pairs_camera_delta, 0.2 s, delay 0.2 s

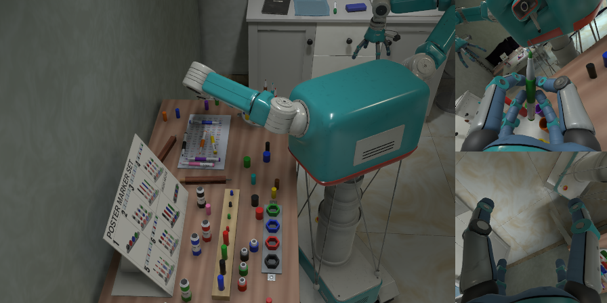R 593 -399 1914, 3 73 68, -99 10 -6, 126, tips 0 -73 123, 72 0 123, 0 72 123, -72 0 123. L 106 -196 1849, 95 26 -15, -27 53 -80, 19, tips 0 16 123, 17 0 123, 0 -17 123, -16 0 122. Base. Camera 1259, -4 -73 -68

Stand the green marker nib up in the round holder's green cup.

R: position x=+0 y=+0 z=+0 | L: position x=+36 y=-24 z=+10 rotation rx=-18.5 ry=-11.6 rz=-13.1 grip=-15 thumb thumb_x=+0 thumb_y=-11 thumb_z=-6 index index_x=-16 index_y=+0 index_z=-8 middle middle_x=+1 middle_y=+15 middle_z=-8 ring ring_x=+14 ring_y=+0 ring_z=-7 | base forward=+0 left=+0 turn_left=+0.0
